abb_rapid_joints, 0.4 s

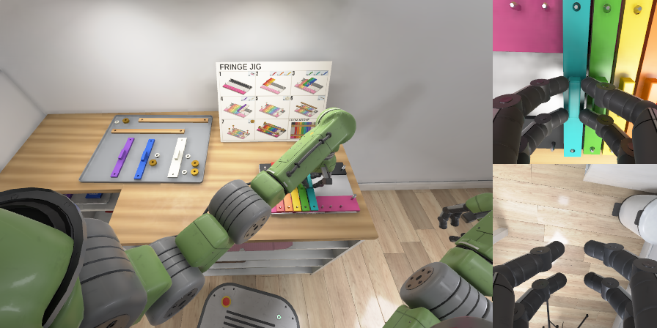R joints 40 -5 85 37 110 160 45, 423 -485 94, 0 0 -100, 91 42 0, 18, tips 18 -17 147, 18 17 146, -18 17 146, -18 -17 146. L joints -34 19 66 18 47 -129 6, 522 -104 49, 0 0 -100, -26 97 0, 11, tips 18 13 146, 18 -14 147, -18 -14 147, -18 12 146. Torso joints 618. Base. Camera 105 15 655, 58 14 -81, 24 -97 0
T_ROB_R: MoveAbsJ [39.9,-5.3,84.9,37.3,109.6,159.5,44.7], vmax, fine, tool0;
T_ROB_R: g_MoveTo 18.1;
T_ROB_R: Set_thumb [18.4,-17.1,146.6];
T_ROB_R: Set_index [18.4,17.0,146.3];
T_ROB_R: Set_middle [-18.4,17.0,146.3];
T_ROB_R: Set_ring [-18.4,-17.0,146.4];
T_ROB_L: MoveAbsJ [-34.3,19.1,65.9,18.4,46.7,-129.3,6.0], vmax, fine, tool0;
T_ROB_L: g_MoveTo 10.8;
T_ROB_L: Set_thumb [18.5,13.1,146.1];
T_ROB_L: Set_index [18.4,-13.7,146.8];
T_ROB_L: Set_middle [-18.4,-13.7,146.8];
T_ROB_L: Set_ring [-18.4,12.5,146.3];
Set_torso [617.5];
Set_base [0.0,0.0,0.0];

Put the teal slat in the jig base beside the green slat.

T_ROB_R: MoveAbsJ [39.9,-5.2,84.8,37.3,109.6,159.5,44.7], vmax, fine, tool0;
T_ROB_R: g_MoveTo 18.2;
T_ROB_R: Set_index [18.4,17.3,146.4];
T_ROB_R: Set_middle [-18.4,17.3,146.4];
T_ROB_R: Set_ring [-18.4,-17.3,146.5];
T_ROB_L: MoveAbsJ [-34.1,20.4,69.5,15.7,49.3,-133.1,8.3], vmax, fine, tool0;
T_ROB_L: g_MoveTo 17.2;
T_ROB_L: Set_thumb [18.5,16.1,146.1];
T_ROB_L: Set_index [18.4,-16.8,146.7];
T_ROB_L: Set_middle [-18.4,-16.8,146.7];
T_ROB_L: Set_ring [-18.4,16.5,146.4];
Set_base [-0.2,0.0,0.0];
